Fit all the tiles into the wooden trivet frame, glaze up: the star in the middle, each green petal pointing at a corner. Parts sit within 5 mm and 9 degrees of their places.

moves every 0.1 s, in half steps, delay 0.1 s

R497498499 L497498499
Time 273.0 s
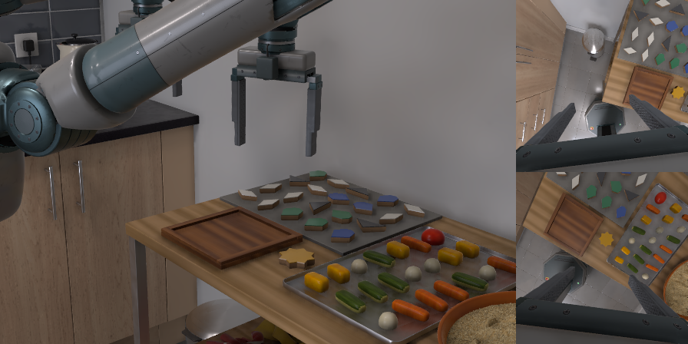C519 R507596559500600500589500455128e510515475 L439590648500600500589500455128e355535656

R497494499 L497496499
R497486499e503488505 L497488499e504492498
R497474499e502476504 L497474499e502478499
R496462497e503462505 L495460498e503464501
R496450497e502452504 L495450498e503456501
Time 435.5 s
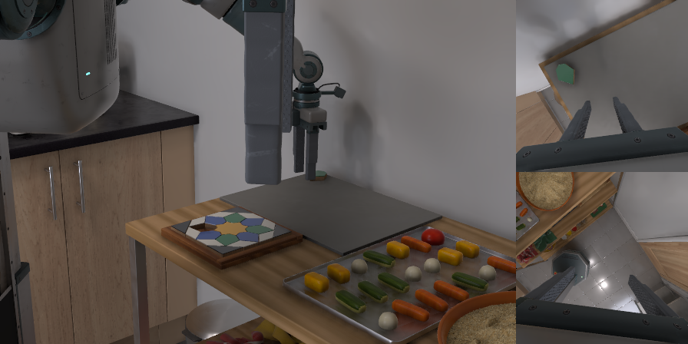C519 R502546386500600500491500400128e425464352 L530648679500600499540499408053e461528668

L547512619
L537512593504496500500
L525512566
L513506536
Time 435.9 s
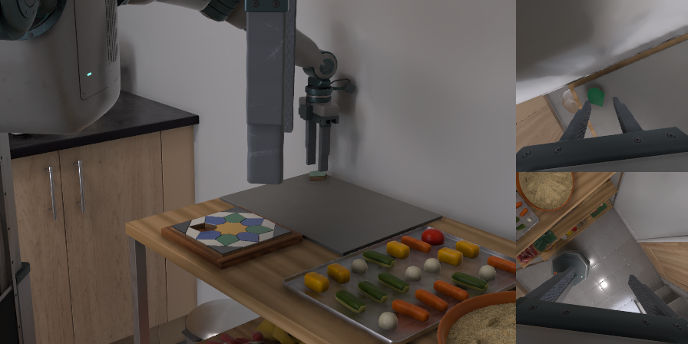C519 R502546386500600500491500400128e425465352 L539650699501600499543499410053e475537662

hold
hold
hold
hold
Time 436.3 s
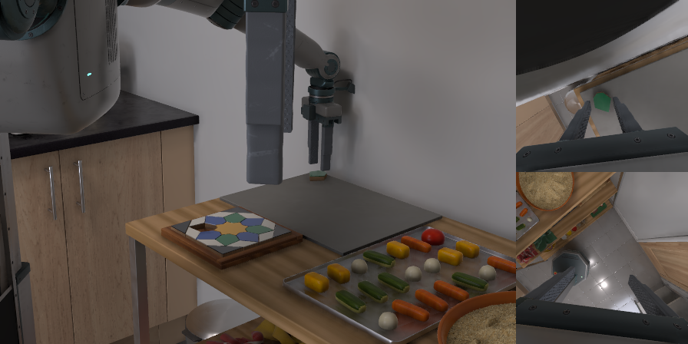C519 R502546386500600500491500400128e425465352 L540651703500600500543500410053e480541659

L499498498500500500500
hold
L498508496
L497522495
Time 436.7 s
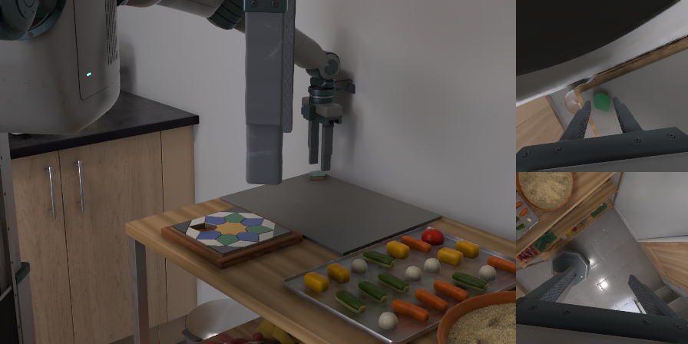C519 R502546386500600500491500400128e425465352 L540651702500600500543500410053e480541659

L497528495
L498522496
L496512497
L497504499500500500489
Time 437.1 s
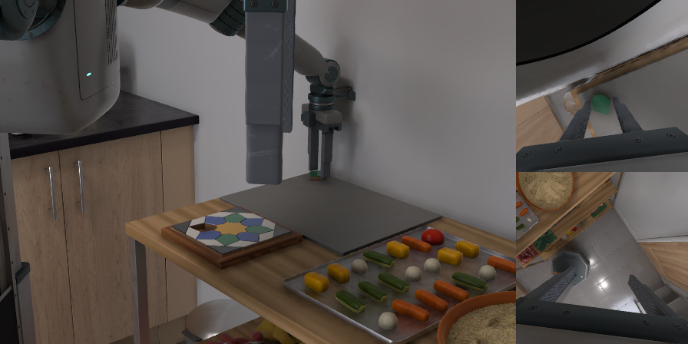C519 R502546386500600500491500400128e425465352 L540656702500600500543500410053e481544658

hold
hold
hold
hold
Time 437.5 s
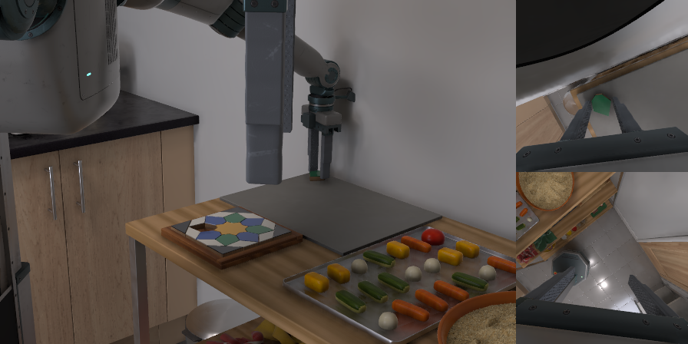C519 R502546386500600500491500400128e425465352 L540656702500600500543500410045e482545657

hold
hold
L497498499500500500496
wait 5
L498496496
hold
hold
hold
